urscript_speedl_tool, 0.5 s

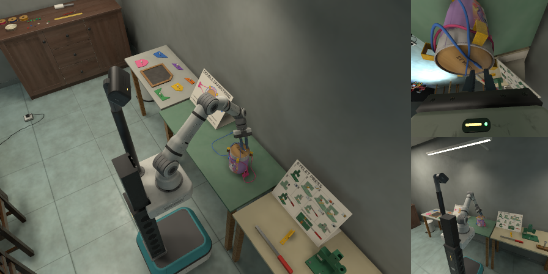R 229 1502 1210, 16 78 -60, 97 -1 24, 19. Base. Camera 1718, -1 76 66, 100 2 0

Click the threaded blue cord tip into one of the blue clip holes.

speedl(in_tool([0.005, -0.006, -0.004, -0.46, -0.16, -0.53]), a=5)
rq_move(210)
set_base([0.000, 0.000, 0.000])
